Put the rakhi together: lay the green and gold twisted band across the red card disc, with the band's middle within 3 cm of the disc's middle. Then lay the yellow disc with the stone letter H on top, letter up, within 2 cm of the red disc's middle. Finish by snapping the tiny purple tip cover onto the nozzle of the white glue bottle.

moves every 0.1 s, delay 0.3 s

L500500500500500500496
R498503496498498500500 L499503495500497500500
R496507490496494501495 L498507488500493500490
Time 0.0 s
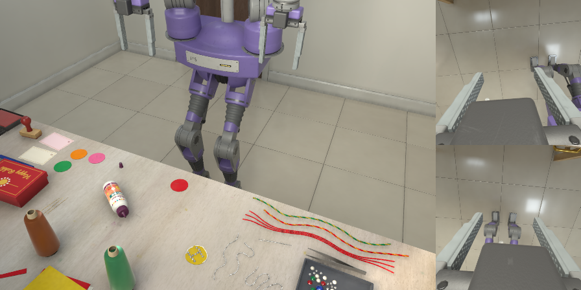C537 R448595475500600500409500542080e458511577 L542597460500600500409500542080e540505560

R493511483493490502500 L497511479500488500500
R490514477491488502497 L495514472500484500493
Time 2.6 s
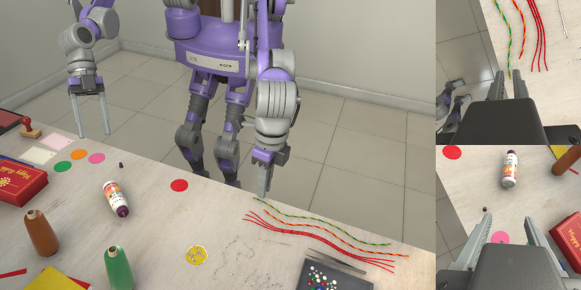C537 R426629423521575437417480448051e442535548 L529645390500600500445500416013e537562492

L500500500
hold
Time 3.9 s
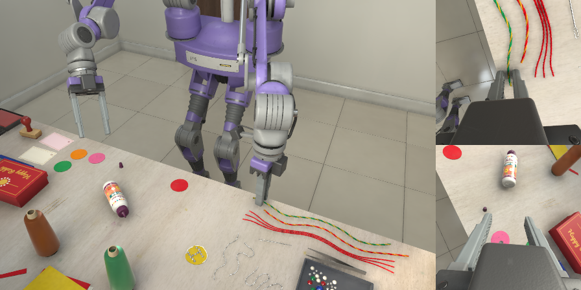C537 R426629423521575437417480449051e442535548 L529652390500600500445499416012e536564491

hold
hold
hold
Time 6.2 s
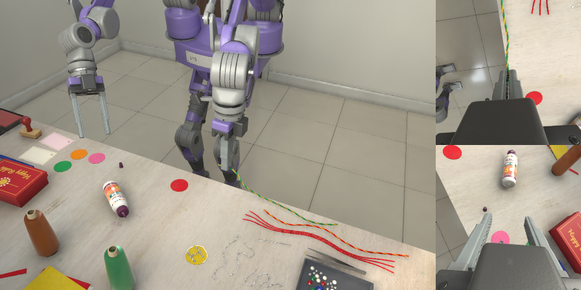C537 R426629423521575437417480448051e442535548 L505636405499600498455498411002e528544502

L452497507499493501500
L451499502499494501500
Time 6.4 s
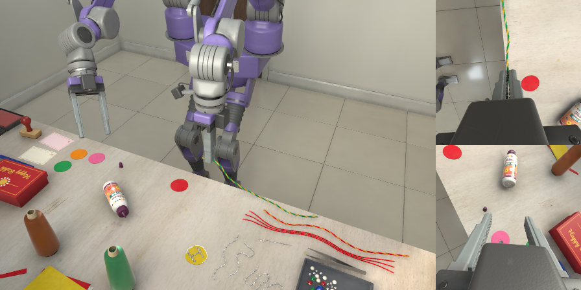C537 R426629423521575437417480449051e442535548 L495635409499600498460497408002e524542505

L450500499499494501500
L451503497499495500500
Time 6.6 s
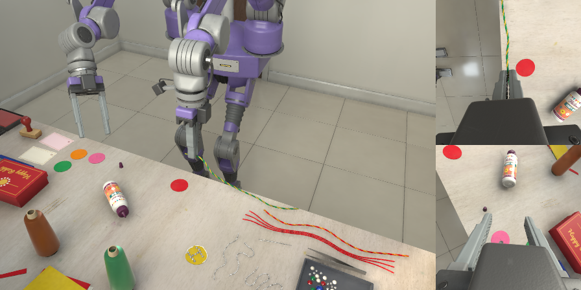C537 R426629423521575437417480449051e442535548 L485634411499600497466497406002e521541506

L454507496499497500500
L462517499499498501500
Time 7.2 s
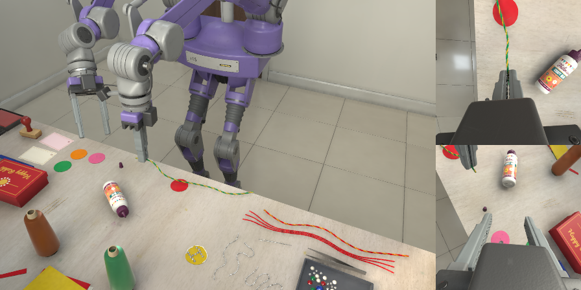C537 R426629423521575437417480449051e442535548 L455639411498600495475495403002e507556503

L492514502
L496506502
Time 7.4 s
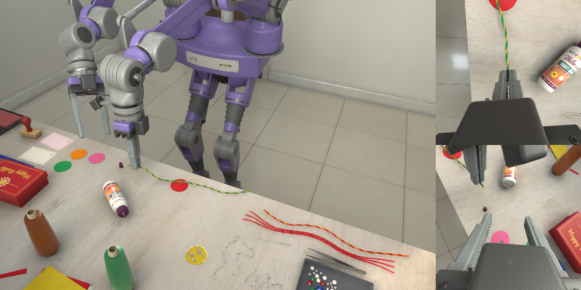C537 R426629423521575437417480449051e442535548 L451645411498600495475495403002e504561503

L499502501
hold
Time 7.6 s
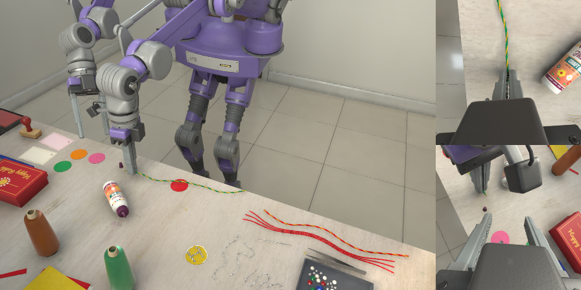C537 R426629423521575437417480449051e442535548 L448650412498600495475495403002e503565502

hold
L500500500500500500512
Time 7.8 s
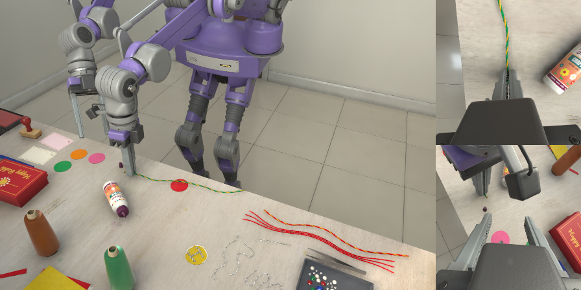C537 R426629423521575437417480449051e442535548 L447651412498600495475495403002e502566502

hold
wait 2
L500498500
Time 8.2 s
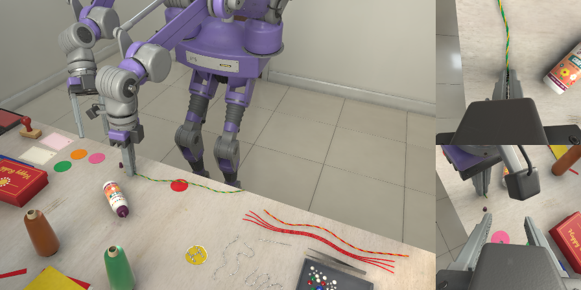C537 R426629423521575437417480448051e442535548 L448651412498600495475495403002e502566502

L500488500
L501478499500501499500
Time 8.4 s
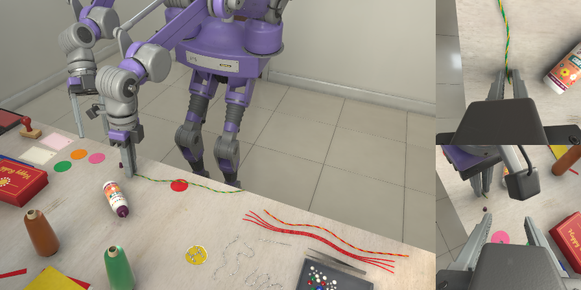C537 R426629423521575437417480448051e442535548 L448651412498600495475495403012e502566502

L507475492497505497500
L513477484495510496503
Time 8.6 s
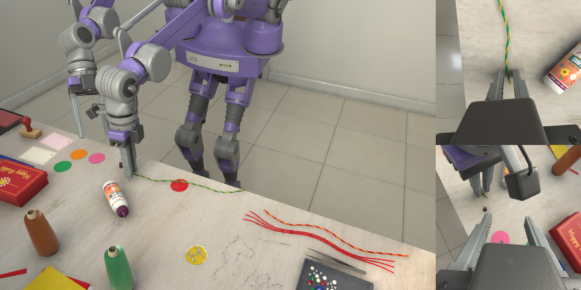C537 R426629423521575437417480448051e442535548 L448650412498600495475495403014e502566502

L517485478493513494500
L519494474492514493505
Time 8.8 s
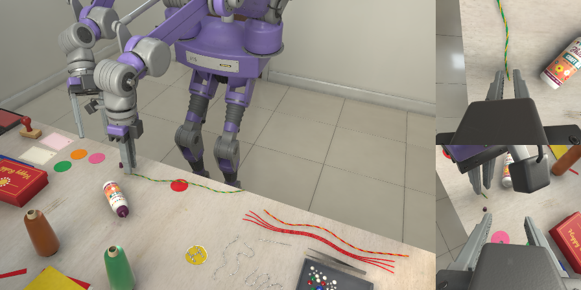C537 R426629423521575437417480449051e442535548 L448646412499600495475495403014e502565503

L520498473491515493500
R501500498 L520499473491515493500
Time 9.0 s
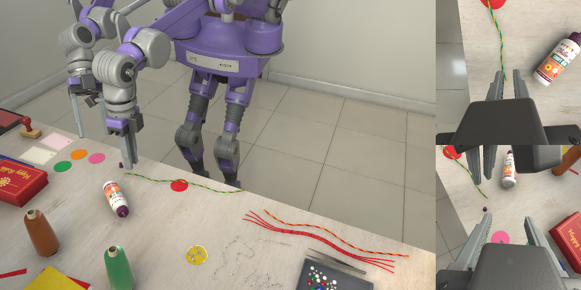C537 R426629423521575437417480449051e442535548 L450640409501600491467492406014e503564503

R506500489 L519498473491515493500
R512500478 L519498473491515492504
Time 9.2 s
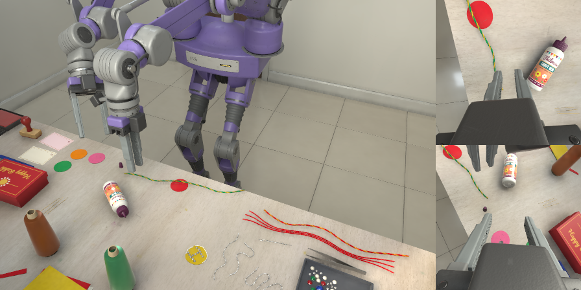C537 R426629423521575437417480449051e442535548 L454639403505599485457489410019e504565502

R518500467 L520499473492515492500
R523500459 L520498473492515493500
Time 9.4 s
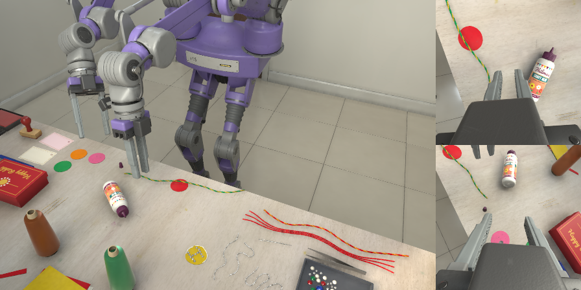C537 R426629423521575437417480449051e442535548 L459639397508597477446485417019e505565501

R525501456500501499500 L519498474491515493500
R524502457 L519498474491515493504
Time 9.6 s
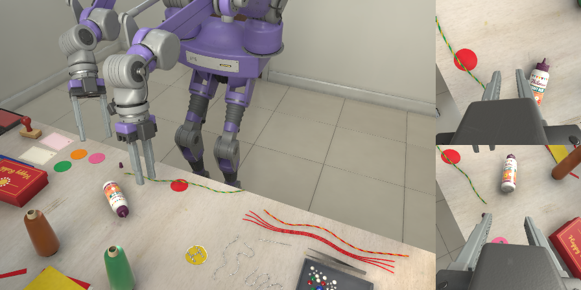C537 R428629419521575437417480448051e443537546 L463638391510595470436483425023e506565501

R521511462 L519498474491515493500
R516520469 L519499473492515493500
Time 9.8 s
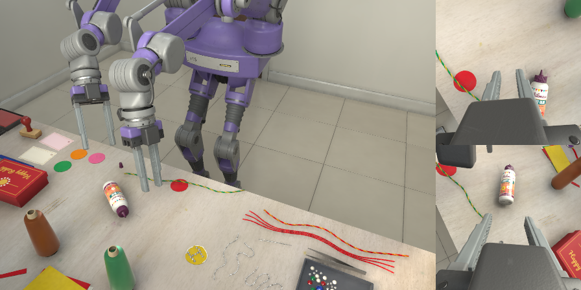C537 R432629412521575437417480448051e445543541 L466638387512593465429483431023e507565500

R510524481 L520498473492515492500
R503523492 L519498474491515493503
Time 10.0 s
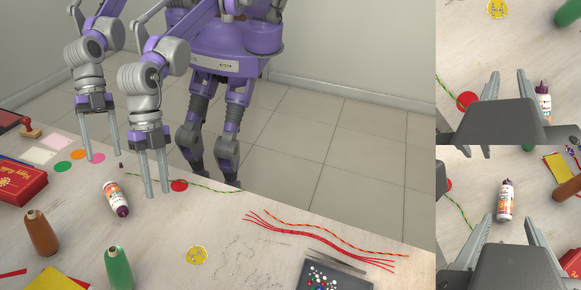C537 R439629400521575438416481449051e446551535 L471637379512589456419483444027e509563499

R501514498 L519498474491515493500
L520498474491515493500
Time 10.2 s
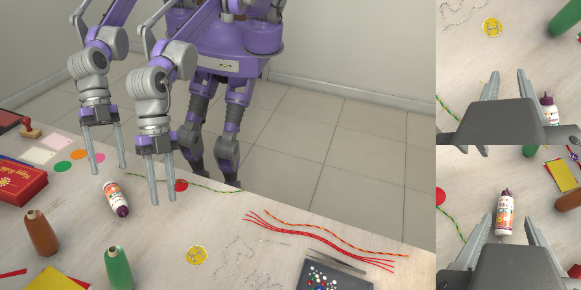C537 R442634393521575438416481449051e448561531 L475637373511585449412484455027e511563498

L520498473491515493500
L519499473492515493504
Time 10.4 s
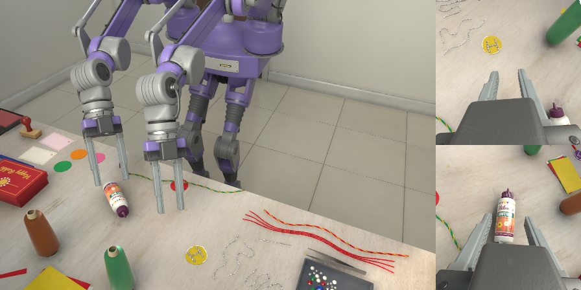C537 R443639391521575437416481449051e448566529 L480637368509581442407487466030e513563498

L518505473492515493500
L516513474492513494500
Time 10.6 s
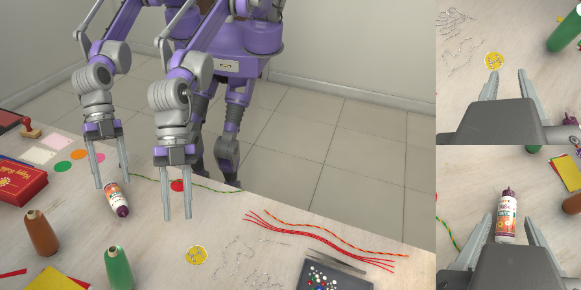C537 R443640391521575437416481449051e448567529 L484636362506577436403490478030e516564496

L509520482495508496500
L502522491
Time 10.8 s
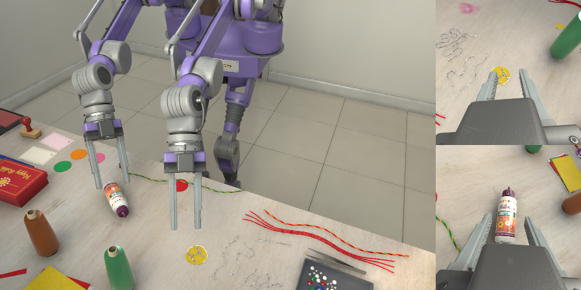C537 R443640391521575437416481449051e448567529 L488636356503572431401494490034e518566495

L499514496
L500505499
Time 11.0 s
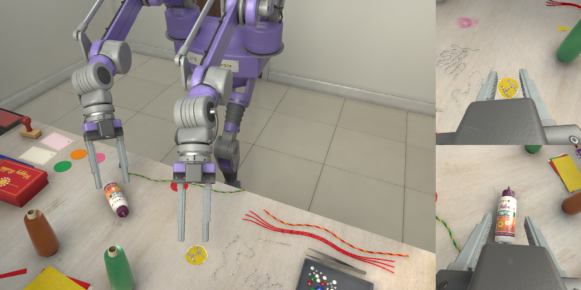C537 R443640391521575437416481449051e448567529 L492639350499568427400499501034e521571493

hold
hold
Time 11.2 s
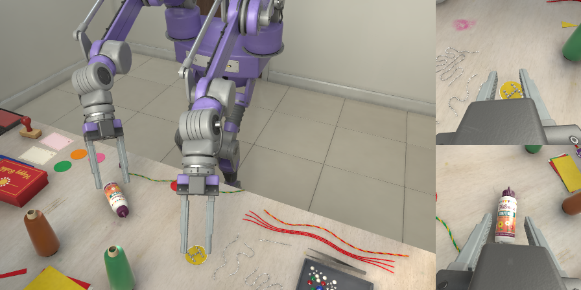C537 R443640391521575437416481449051e448567529 L492644348498567426400500503034e521577491

L499507499
L498514498501501501500
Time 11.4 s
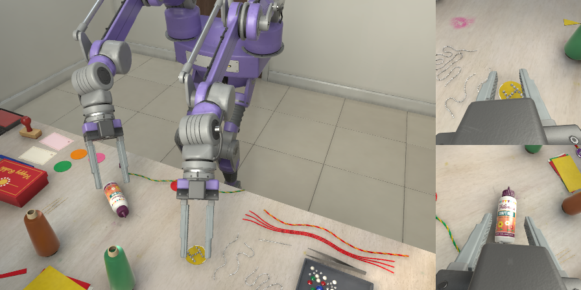C537 R443640391521575437416481449051e448567529 L492645347498567426400500503034e521578491

L498514499
L500510501501500500500
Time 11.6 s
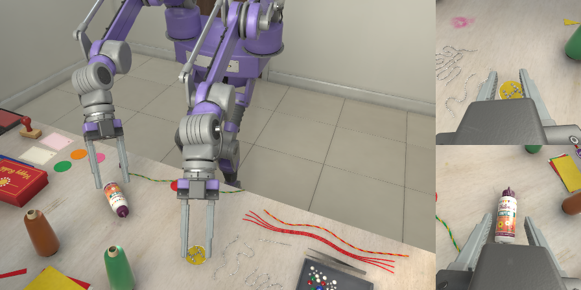C537 R443640391521575437416481449051e448567529 L492645347498567426400500503034e521578491

L499505509506500500500
L500502518511500500500
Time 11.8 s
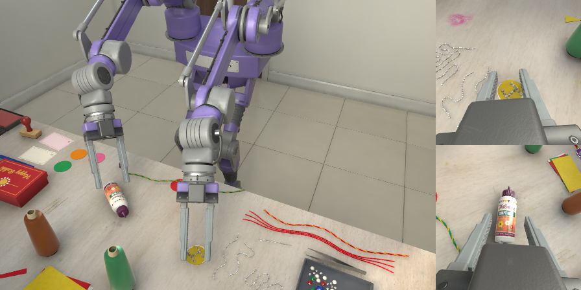C537 R443640391521575437416481449051e448567529 L492647347498567426400500503034e521582491

L500503525514500499500
L500503528516500499500
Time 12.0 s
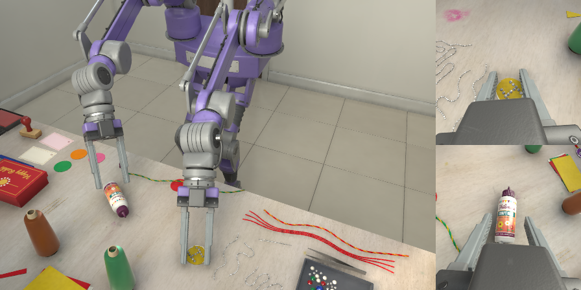C537 R443640391521575437416481449051e448567529 L492650347497568426400500504034e521584490

L500503530517500500500
L500503531518500500500
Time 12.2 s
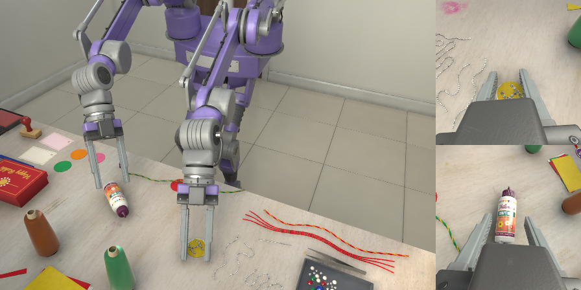C537 R443640391521575437416481449051e448567529 L492650351497573432400500504034e521581491

R500500500 L500502530517500500500
L500502530516500500500
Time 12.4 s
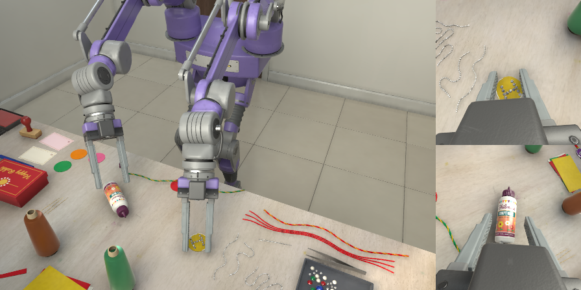C537 R443640391521575437416481449051e448567529 L492650356498580441400500504034e521578491

L501502529514500500500
L501502528513500499500
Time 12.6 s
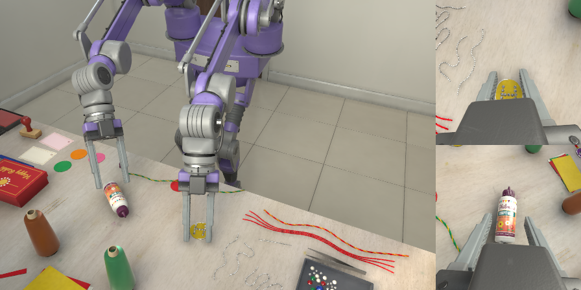C537 R443640391521575437416481449051e448567529 L492651363498587451400500504034e521576491

L501502528512500499500
L500502528512500500500
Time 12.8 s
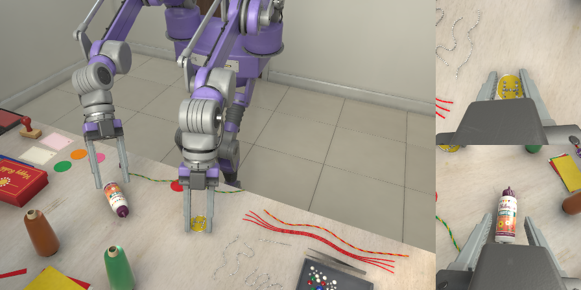C537 R443640391521575437416481449051e448567529 L492651369498593463400499504034e521575491

L501502526512500500500
L501501521511500500509
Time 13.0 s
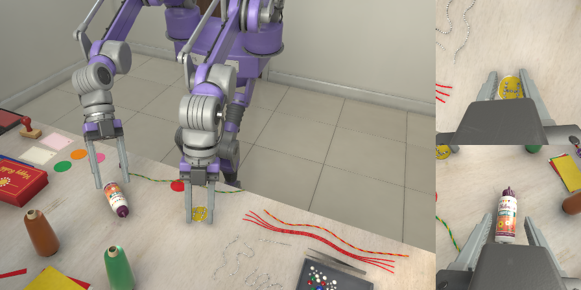C537 R443640391521575437416481449051e448567529 L493651374498595470400500504034e521573492

L501497514507500500500
L501494510505500500519
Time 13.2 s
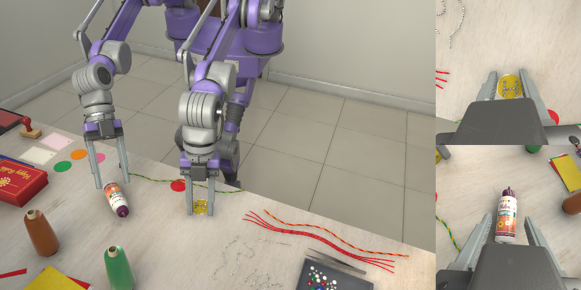C537 R443640391521575437416481449051e448567529 L493651382499598480400500504034e521571492

L500494512506500500500
L500497514508500500500
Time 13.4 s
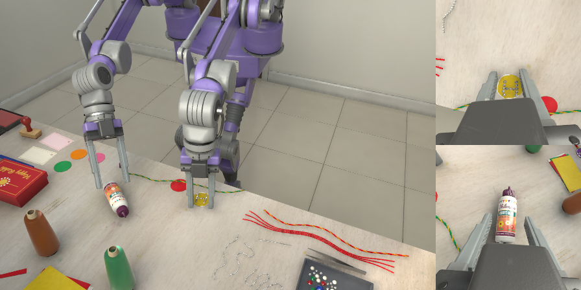C537 R443640391521575437416481449051e448567529 L493651386499599489400500504034e521571492

L500499509506500499500
hold
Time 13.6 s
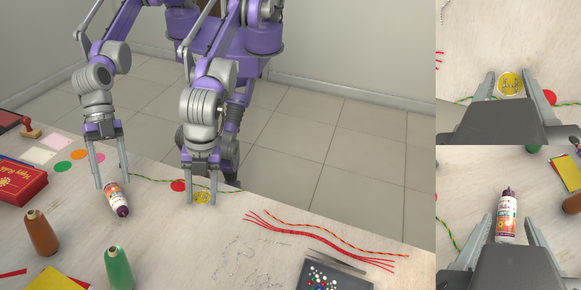C537 R443640391521575437416481449051e448567529 L493650389499600492400499504050e521570492

hold
hold
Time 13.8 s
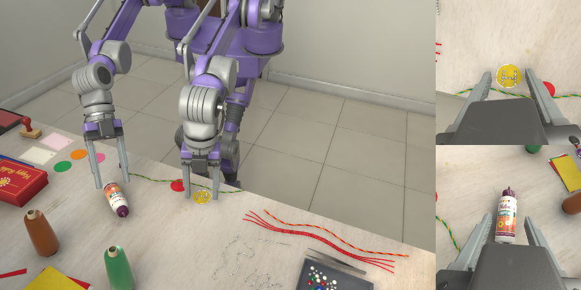C537 R443640391521575437416481449051e448567529 L493649391499600497400499504053e522571492

R501504498 L501504501
R501508495 L501508502
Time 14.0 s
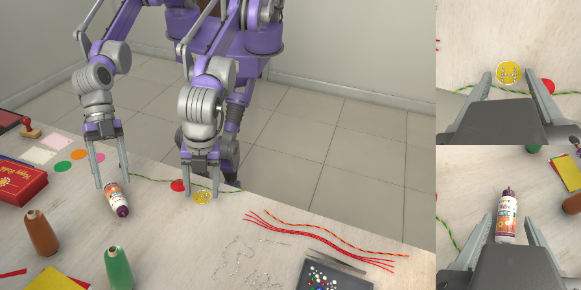C537 R443640391521575437416481449051e448567529 L493649393500600500400500504053e521573492

R502513493 L500509501
R503515492 L500507500
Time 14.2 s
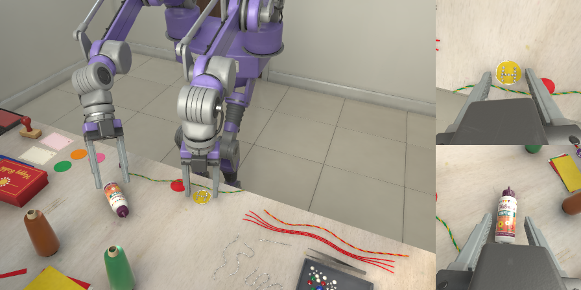C537 R443640391521575437416481449051e448567529 L493649393500600500400500504053e521573492

R503514493500501501500
R501511494
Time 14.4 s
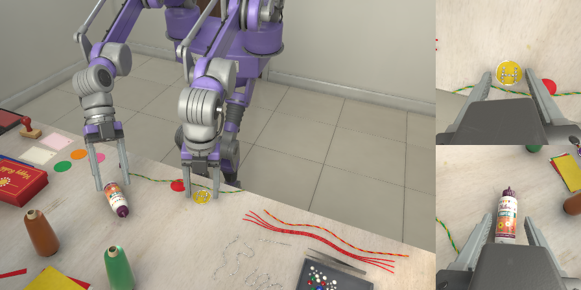C537 R443642390521575437416481449051e448569528 L494651393500600500400500504053e521572492

R500506496 L500504500500500500500
hold
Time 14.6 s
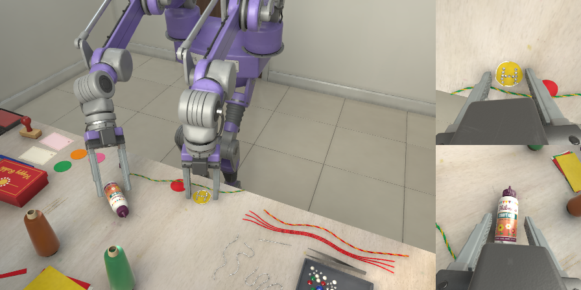C537 R444645388521575437416481449051e449574527 L493652393500600500400500504053e521573492

hold
R500500500
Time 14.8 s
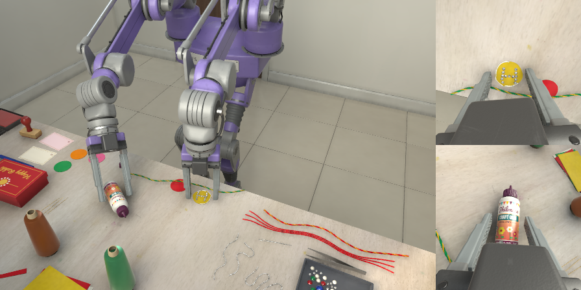C537 R445647387520575437416480450051e449578526 L493652393500600500400500504053e521573492

R500500500500500500495 L500504500500500500495
hold
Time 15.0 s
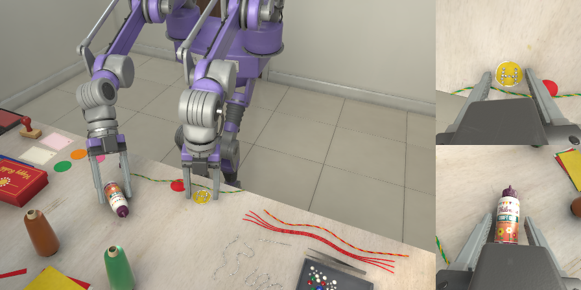C537 R444648387520575437416480450051e449579526 L493652393500600500400500504053e521572492

R500500499500500500495 L500504500500500500495
R500500499500500500495
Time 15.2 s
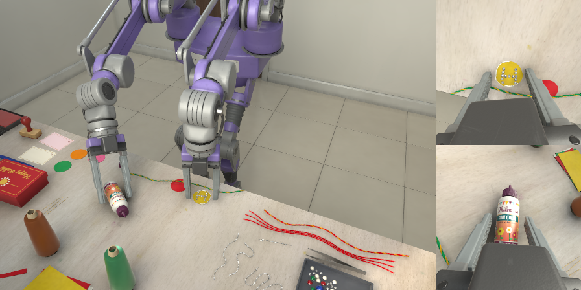C537 R444648387520575437416480450051e449579526 L493652393500600500400500504053e521572492

L499505500500500500495
hold
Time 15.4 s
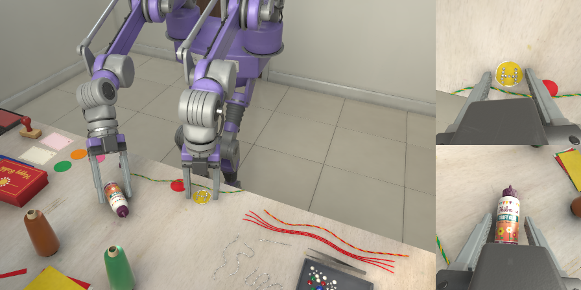C537 R444648387520575437416480450048e449579526 L493652393500600500400500504053e521572492

R500501500500500500495 L499504500500500500495
L500505500500500500495
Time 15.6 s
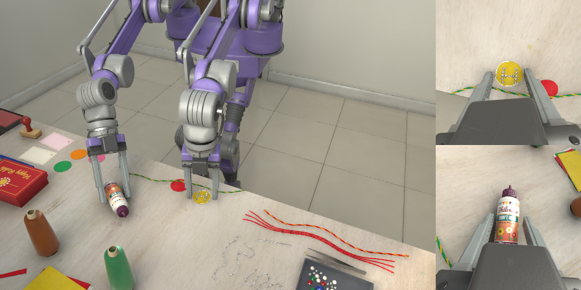C537 R444648387520575437416480450046e449579526 L494652393500600500400500504049e521572492

R500500499500500500495 L500504499500500500495
hold
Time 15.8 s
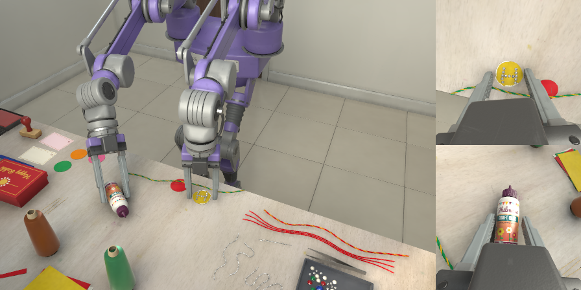C537 R444648387520575437416480450043e449579526 L494652393500600500400500504046e521572492

R500501500500500500495 L500504499500500500495
R500501500
